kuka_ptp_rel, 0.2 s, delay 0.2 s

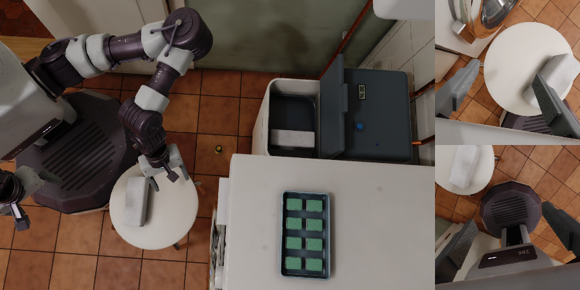R joints 152 19 -101 126 -57 52 -152, 307 -47 803, 0 0 -100, 0 -100 0, 104. L joints 122 53 -113 137 -67 -8 -28, 464 222 622, 40 -14 -90, -34 -94 0, 84. Torso joints 323. Camera 668 234 1709, -18 15 -97, 66 75 0

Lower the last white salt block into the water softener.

R: PTP_REL {A1 -0.03, A2 -0.02, A3 0.01, A4 0.03, A5 0.02, A6 -0.04, A7 0.05}
L: PTP_REL {A1 -1.23, A2 -5.68, A3 0.57, A4 0.30, A5 3.43, A6 -1.41, A7 -1.97}
